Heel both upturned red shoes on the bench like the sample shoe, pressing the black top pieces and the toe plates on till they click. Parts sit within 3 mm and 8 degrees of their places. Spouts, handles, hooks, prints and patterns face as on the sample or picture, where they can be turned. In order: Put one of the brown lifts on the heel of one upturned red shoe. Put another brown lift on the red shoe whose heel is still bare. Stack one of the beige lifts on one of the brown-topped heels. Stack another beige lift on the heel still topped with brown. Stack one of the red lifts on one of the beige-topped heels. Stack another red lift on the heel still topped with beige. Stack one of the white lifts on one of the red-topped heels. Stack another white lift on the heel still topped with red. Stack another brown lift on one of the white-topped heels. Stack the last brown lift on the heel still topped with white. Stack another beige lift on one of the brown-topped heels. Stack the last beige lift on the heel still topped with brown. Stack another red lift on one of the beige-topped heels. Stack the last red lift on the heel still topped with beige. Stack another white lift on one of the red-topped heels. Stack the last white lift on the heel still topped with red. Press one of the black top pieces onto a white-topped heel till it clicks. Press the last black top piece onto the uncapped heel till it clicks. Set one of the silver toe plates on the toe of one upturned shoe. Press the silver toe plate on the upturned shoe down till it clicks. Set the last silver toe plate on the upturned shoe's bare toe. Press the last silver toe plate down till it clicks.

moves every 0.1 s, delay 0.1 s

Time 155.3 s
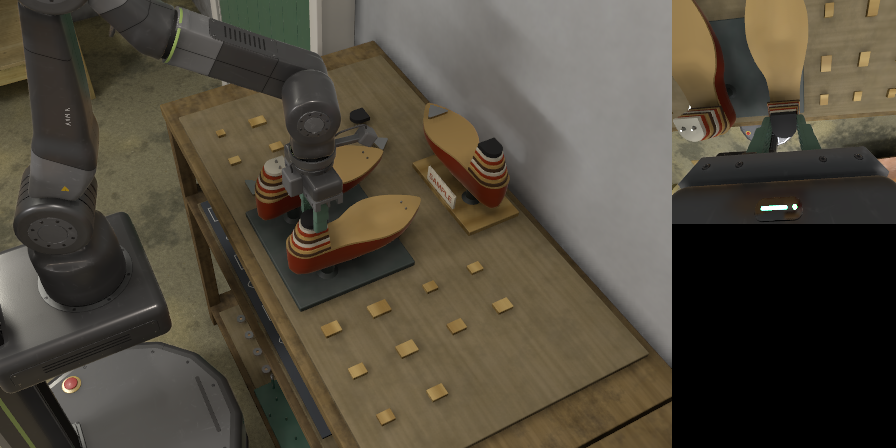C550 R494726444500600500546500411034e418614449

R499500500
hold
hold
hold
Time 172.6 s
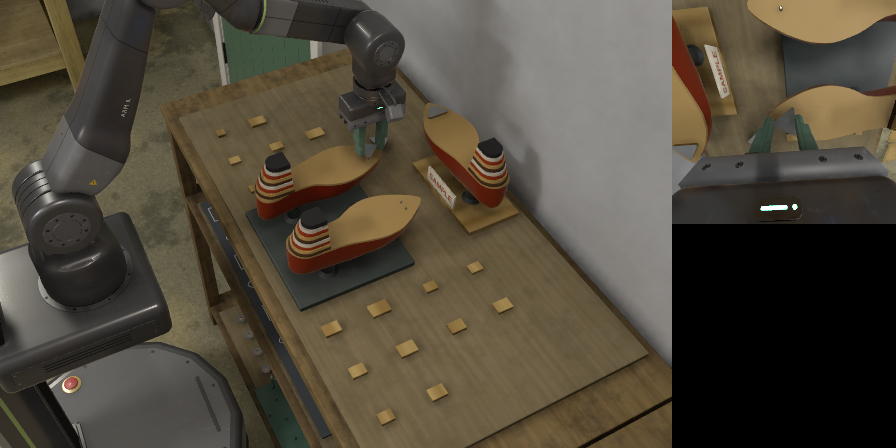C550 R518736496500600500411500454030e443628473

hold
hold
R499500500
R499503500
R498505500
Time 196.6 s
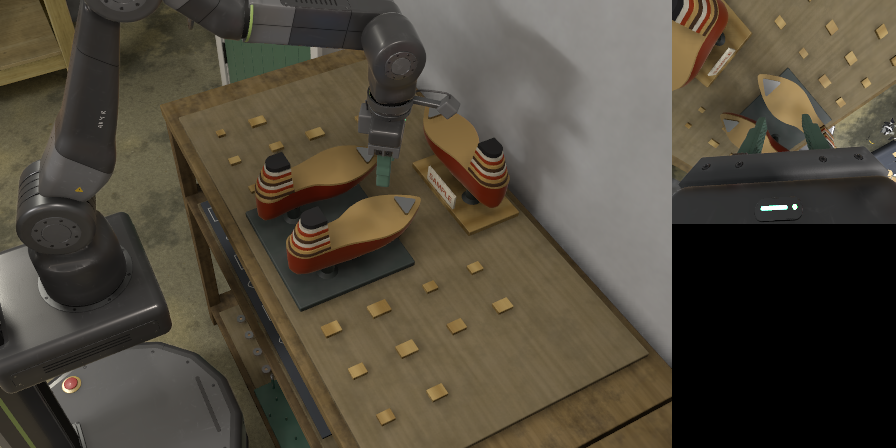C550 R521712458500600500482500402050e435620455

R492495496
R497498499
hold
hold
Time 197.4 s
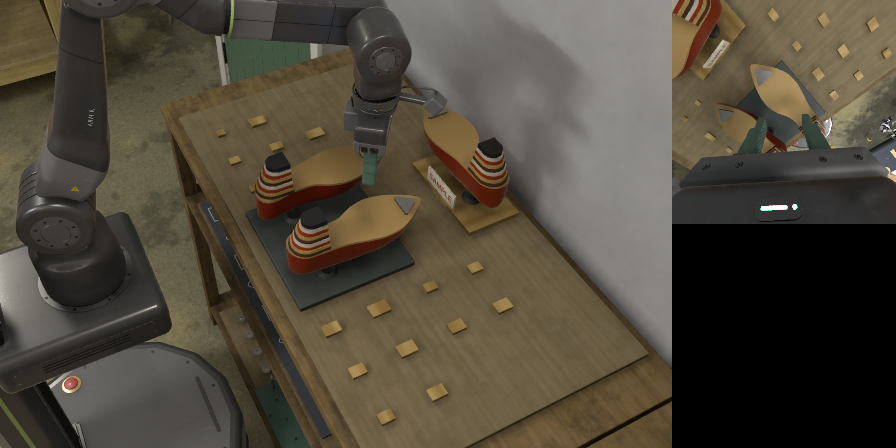C550 R517709456500600500482500402050e430619453

hold
hold
hold
hold
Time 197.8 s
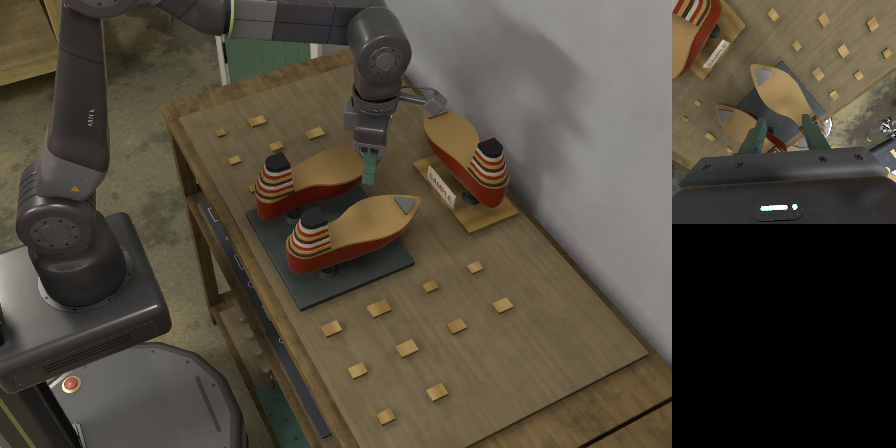C550 R517709456500600500482500402050e430619453

done
